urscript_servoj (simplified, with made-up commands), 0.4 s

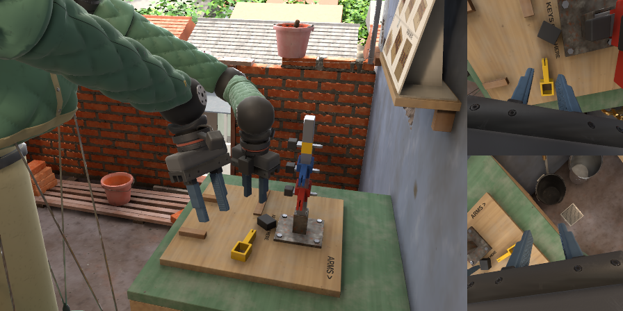R joints 108 31 -126 123 66 -68 -63, 675 -94 242, 35 -13 -93, -34 -94 0, 42. L joints 48 41 -63 115 -122 101 136, 666 155 142, 2 5 -100, 96 -29 0, 36. Torso joints 838. Camera 969 -679 652, -36 83 -42, 92 40 1
right: servoj([1.8801, 0.5476, -2.1963, 2.1478, 1.1484, -1.1915, -1.0952])
right: rq_move(157)
left: servoj([0.8346, 0.7146, -1.0915, 1.9989, -2.1265, 1.7687, 2.3704])
left: rq_move(171)
set_torso([0.838])

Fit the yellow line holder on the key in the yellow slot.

right: servoj([1.8796, 0.5485, -2.1968, 2.1470, 1.1481, -1.1902, -1.0964])
left: servoj([0.6930, 0.6894, -1.0021, 1.9419, -2.1182, 1.5856, 2.5977])
